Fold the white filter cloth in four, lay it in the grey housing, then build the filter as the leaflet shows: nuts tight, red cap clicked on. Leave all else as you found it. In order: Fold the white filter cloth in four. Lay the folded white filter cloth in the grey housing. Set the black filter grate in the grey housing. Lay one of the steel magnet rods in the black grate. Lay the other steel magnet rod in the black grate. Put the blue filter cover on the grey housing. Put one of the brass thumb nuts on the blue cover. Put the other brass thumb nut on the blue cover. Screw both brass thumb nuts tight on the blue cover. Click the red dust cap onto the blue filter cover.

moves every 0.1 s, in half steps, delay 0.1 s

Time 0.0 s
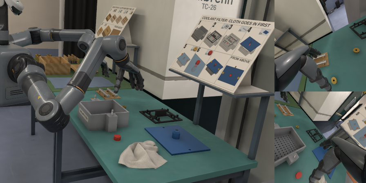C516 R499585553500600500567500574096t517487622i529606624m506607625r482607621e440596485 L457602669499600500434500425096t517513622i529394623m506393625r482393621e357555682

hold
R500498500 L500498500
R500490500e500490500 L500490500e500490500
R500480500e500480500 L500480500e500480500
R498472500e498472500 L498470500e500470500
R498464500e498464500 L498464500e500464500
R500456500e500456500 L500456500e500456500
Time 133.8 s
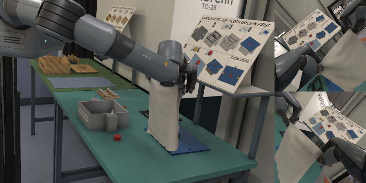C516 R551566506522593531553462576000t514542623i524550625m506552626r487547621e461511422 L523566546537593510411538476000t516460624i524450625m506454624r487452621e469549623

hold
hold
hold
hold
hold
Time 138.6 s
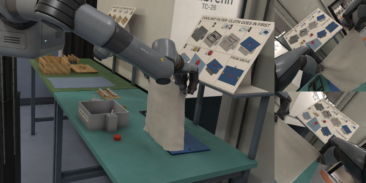C516 R553566504526593526565463566000t514542623i524550625m506552626r487547621e461504421 L522566548537593510411538476000t516460624i524450625m506454624r487452621e468549625

R498500500504516496500
R496498502505524494500
R496498504505530494500
R496500504505532494500
R496500504505530494500
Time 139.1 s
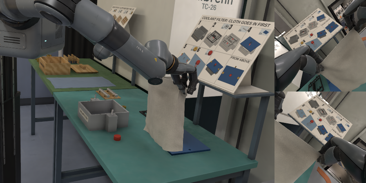C516 R553566505535590524575457551000t514542623i524550625m506552625r487547621e461497422 L522566548537593510411538476000t516460624i524450625m506454624r487452621e468549625

R496502502504524494500
R498500500502518496500
R498500500502510498500
hold
hold
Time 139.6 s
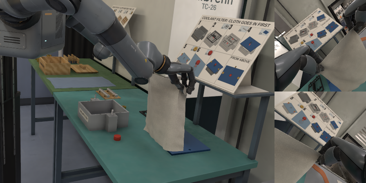C516 R552566505543588520580453536000t514542623i524550625m506552625r487547621e462494424 L522566548537593510411538476000t516460624i524450625m506454624r487452621e467549625

R500500500
hold
hold
hold
Re493524489
Re486548479
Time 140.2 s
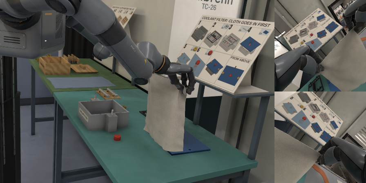C516 R552566505543588520580453536000t514542623i524550625m506552625r487547621e462495424 L522566548537593510411538476000t516460624i524450625m506454624r487452621e467549625

R498500500e482564477
Re482564481
Re483564485
R500500502e481570489
Re481572493
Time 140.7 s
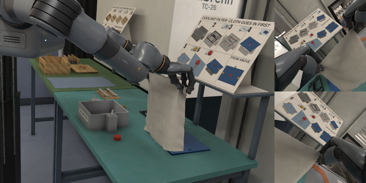C516 R552566505542588520581453536000t514542623i524550625m506552625r487547621e457513418 L522567548537593510411538476000t516460624i524450625m506454624r487452621e467548625

Re480568496
R500500500e480572502
R500498502500500498500e479576508
Re477580514
R500500502e478580520
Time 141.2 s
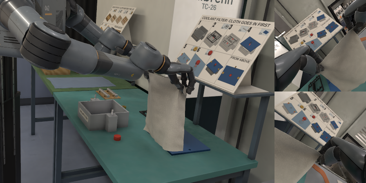C516 R552566505542588520581453536000t514542623i524550625m506552625r487547621e453528419 L522566548537593510411538476000t516460624i524450625m506454624r487452621e468549625

R500500502e476584528
Re475584536
Re482560530
hold
hold
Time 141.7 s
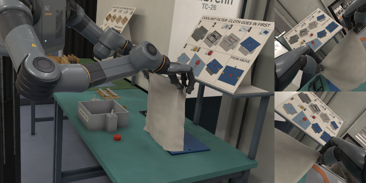C516 R552566505542588520581453536000t514542623i524550625m506552625r487547621e447549426 L522566548537593510411538476000t516460624i524450625m506454624r487452621e468549625

hold
hold
hold
R494512495498488502500 L492514495
R485526487496478502500 L485528489
R480538480496470504500 L479538484500502500500
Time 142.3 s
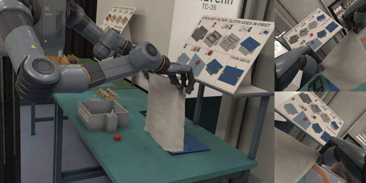C516 R551568504541589521579454541000t514542623i524550625m506552625r487547621e446546423 L521568548537593510411538476000t516460624i524450625m506454624r487452621e467550624

R476544478495464506500 L474542480
R476544478495462506500 L474546478500502500500
R476544478496464506500 L474546480500502502500
R480536480496474504500 L479538484e495510492
R483526483496484504500 L483528487498502502500e498506494
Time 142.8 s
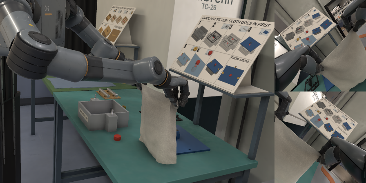C516 R545580499529591529563459566000t514543623i524550625m506552625r487547621e448525414 L514580542536593509410537478000t516460624i524450625m506454624r487452621e465555621

R483524487496486504500 L483522489498502502500
R487522485496486504500e529430506 L483522489
R487522483496488504500e525436508 L485524489500500502500
R472536478493486507500 L474540480499502508500
R455554470487484509500 L457554469497502512500
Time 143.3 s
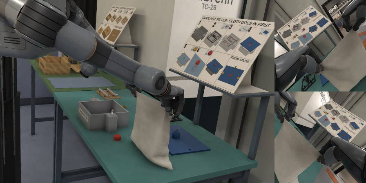C516 R540587496523593529556463575000t514543623i524550625m506552625r487547621e452513415 L510587539534594508409535478000t516460624i524450625m506454624r487452621e463559618

R443562463485488511500 L445562460497500514500
R440560459485494511500 L442560457497500516500e483532465
R438560459485498513500 L440560459495500518500e483530465
R441556461483500511500 L441556461495500518500
R441548461483500511500 L440548459495500518500
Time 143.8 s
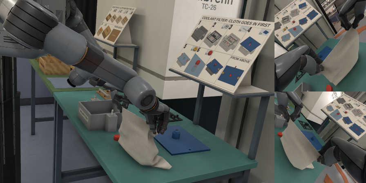C516 R525603485511598517553479582000t514543623i524550625m506553626r487547621e446514411 L495603528520598505405521477000t516460624i524450625m506454624r487452621e457568609

R438542459485500509500e475488486 L440542457495502518500t505466482
R436538457487500509500 L438538457495500516500
R436534459487500509500 L438534455497500516500
R443532463489500509500 L443530461497500514500
R451528468491500507500 L453526466497500512500e486516471
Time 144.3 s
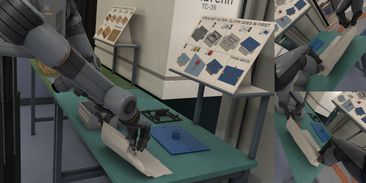C516 R508614473503600504555495584000t514543623i524550625m506553626r487547621e438512407 L478614516505600501403505477000t516459624i524450625m506453624r487452621e450574599

R470516480492498505500 L470516478497502508500
R489504493
L500500500500500502500
R500500502500500502500
L500500502
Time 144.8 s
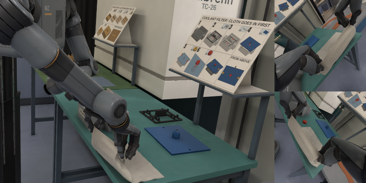C516 R503617469501600500554500584000t514543623i524550625m506553626r487547621e436512406 L472617512500600500403500477000t516459624i524450625m506453624r487452621e449576596

hold
hold
hold
hold
L500500500
R500500500
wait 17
R519500509494508504500 L529500514498506506500
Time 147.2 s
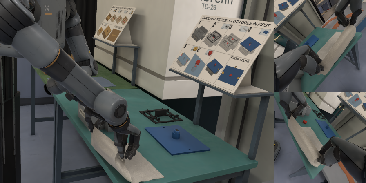C516 R503617469500600500554500584000t514543623i524550625m506553626r487547621e436512406 L472617512500600500403500477000t516459624i524450625m506453624r487452621e449576596

R538502517487516509500 L560500527497512514500
R552508524485518509500 L577506536495512518500
R558514525487516509500 L579512538495510516500e526472546
R554520526489510509500 L569520535497508514500e523474536
R550526526491506507500 L559526529499504510500e516482525
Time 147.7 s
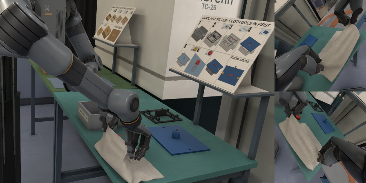C516 R514619474491599490564513576000t514543623i524550625m506553626r487547621e447520413 L489619520487599498402487486000t516459623i524450625m506453624r487453621e455569607

R548530526492502505500 L552530526499500508500e509488517
R550532526492500503500 L550532528499498508500e509488513
R552534528492502505500 L550534528499498508500
R552532528492502505500 L550534528499500508500
R548530526494500502500 L548532526498500506500
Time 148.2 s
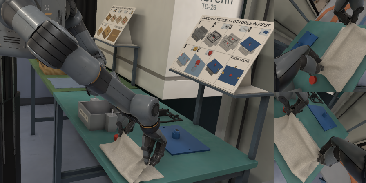C516 R526627480486598484565522573000t514543623i524550625m506553626r487547621e458526423 L501627526479598497403479486000t516459623i524450625m506453624r487453621e457567610

R542526521494500502500 L542526523498500506500
R525514512 L523516512
hold
R498500500
hold
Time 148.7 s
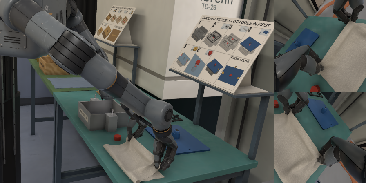C516 R534633485483597481564526572000t514543623i524550625m506553626r487547621e466531433 L510633531474596496404474486000t516458623i524450625m506452625r487453621e459566611

hold
hold
hold
hold
R500496500 L500496500
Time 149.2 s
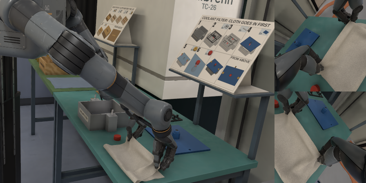C516 R534633485483597481564526572000t514543623i524550625m506553626r487547621e465531433 L509633531474597496404474487000t516458623i524450625m506452625r487453621e459566611

Rt506525488i499485493m500491495r500505501 Lt504475488i499515493m500505496r500496501
R500494500t504502497i500504499m500507498r498518502 L502496502t502497497i500497499m500488500r498483502
R502494502t503478501i502520501m500522501r498526500 L504494502t500520501i502478500m500475500r498474500
R515484509t502472501i502523500m500518499r498523499 L515484507t500526501i502475500m500471502r498476499
R525474514500502500500t502473501i502518499m500515499 L525474514t500526501i502477499m500481500
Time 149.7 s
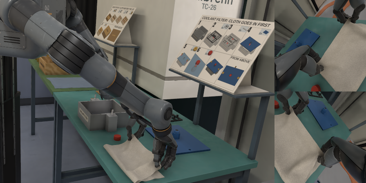C516 R534631485483597480564526572014t517534623i525562625m506567626r486568622e466530433 L510631531474597496404474487014t517466623i525438625m506435625r486433622e460565611

R515468511502508498500t500488500i501511499m500507499r499506499e508480499 L529468512500508496500t500512500i501490499m500493499
R496466504504514496500t500497500 L525466506502516494500i500498500
R473466492507520493500i500502500 L514464495501524490500
R455466484509526491500 L505464486499532488500t500499500e516478519
R446470482507528491500 L503468482499536488500e516476519
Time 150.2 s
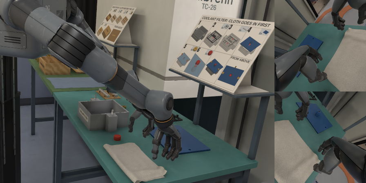C516 R534622486485598486573521565045t517516624i526577625m506577625r485577621e461526425 L516623533480598500402480500045t517484624i526423625m506423624r485423621e463560615

R449472488507530491500 L507472483499536488500e513478517
R453478492507530491500 L509476485497534490500e511480515
R453482494505530492500 L509480487497534490500
R455486496503532492500 L509484487497536492500
R456488498504532494500 L511486487495536492500
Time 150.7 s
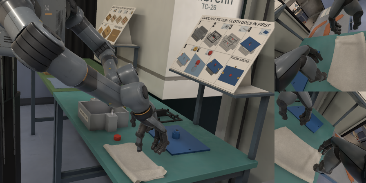C516 R521616483491599495590510542044t517516624i526577624m506577625r485577621e446529414 L518616528490599503406490533044t517483624i526423625m506423624r485423621e467555619

R456490500504532494500 L513488487495536492500
R460490499501532492500 L511490487496536494500
R462492501502532494500 L511492485496536494500
R464494503502532494500 L511494485498536494500
R466498507500534496500 L509494481498536496500
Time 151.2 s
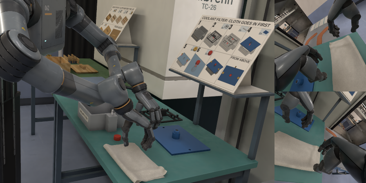C516 R511613483497600499599503513044t517516624i526577624m506577625r485577621e435535411 L522613524497600502422497563044t517483624i526423625m506423624r485423621e470549621

R471498510500534496500e493526507 L506496479498536498500
R473498512500534496500 L506498477498538498500e530468494
R475500514500534498500 L506500477498538498500e531466487
R479502516500534498500 L502500476498536498500e531468483
R479504518500534500500 L500502474498536500500
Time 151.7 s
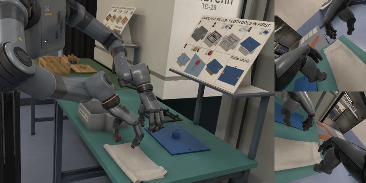C516 R504612486500600500599500484044t517516624i526577624m506577625r485577621e434541414 L524613519500600501446499584044t517483624i526423625m506423624r485423621e476543619

R480504520500534500500 L500504472500536500500
R482504520500534500500 L502504470500536500500
R484506519500534500500 L502504470500538502500
R484506519498534500500 L502502474500536500500
R487504517498528500500 L500502478500528500500
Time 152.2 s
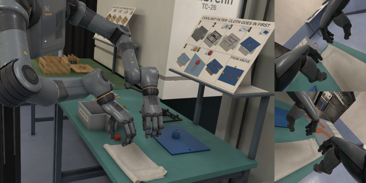C516 R499613491500600501588500453044t517516624i526577624m506577625r485577621e435552422 L524614511500600500478500598044t517483624i526423625m506423624r485423621e485534611

R491502513500518500500e508518523 L499502484500520500500
R495502506500510500500e507506509 L497500490500512500500
Re502500504
hold
hold
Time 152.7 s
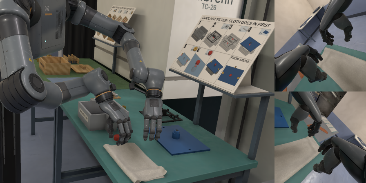C516 R496614493500600500580500440044t517516624i526577624m506577625r485577621e436557427 L524614508501600500494500600044t517483624i526423625m506423624r485423621e488532606

R506522505500498500500 L500522502500498500500
R515546511 L498546504500496500500
R521564512500496500500 L498564504500494502500
R523570514 L500568504500492500500
R519564511500498500500e512514521 L498564502500494500500
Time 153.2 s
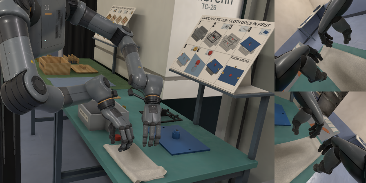C516 R500625495500600500581500441044t517516624i526577624m506577625r485577621e438561432 L524624508500600500491500600044t517483624i526423625m506423624r485423621e486538603

R510554505500498500500e509508515 L496554500
R504544502 L498546502
R498538500 L500538500
R498522500 L500522500
hold
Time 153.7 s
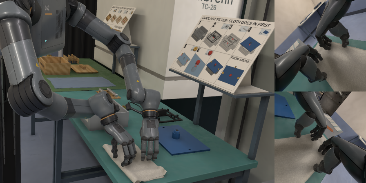C516 R502638497500600500582500442044t517516624i526577624m506577625r485577621e439563435 L523638509500600500489500599044t517483624i526423625m506423624r485423621e484544599

hold
R500502500 L500500500
L500502500
R500504500 L500504500
Rt500501500 L500504500
hold
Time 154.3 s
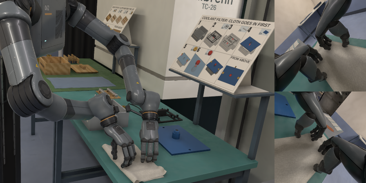C516 R502638497500600500582500442044t517516624i526577624m506577625r485577621e438563436 L523638509500600500489500599044t517483624i526423625m506423624r485423621e484544599

hold
Rt500505500i500496500m500495500r500495500 Lt500495500i499505500m500504500r500505500
L500504500
R500506498t500505500i500496500m500495500 L500506500t500495500i499506500m500504500r500505500
Rt500504500i500496500m500495500r500495500 Lt500496500i499506500m500504501r501506500
R500506498t500504500i500496500m500495500 Lt500496500i499506500m500504501
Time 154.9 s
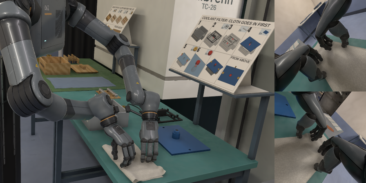C516 R502638497500600500582500442037t516519624i526573624m506572625r485572621e438563436 L523638508500600500489500599035t517479624i526427625m506427624r485428621e484545598

Rt500505500i500496500m500495500r500496500 L502508504t500496500i499507500m500505500r501506500
Ri500496500m500495500r500496500 Lt500496500i499507500m500506500r501506500
Rt501505500i500496500m500495500r500496500 Lt500495500i499507500m500505500r501506500
Rt501506500i500496500m500495500r500496500 Lt500495500i499508499m500505500r501506500
Ri500496500m500494500r500496500 Lt500495500i499509499m500505500r501506500
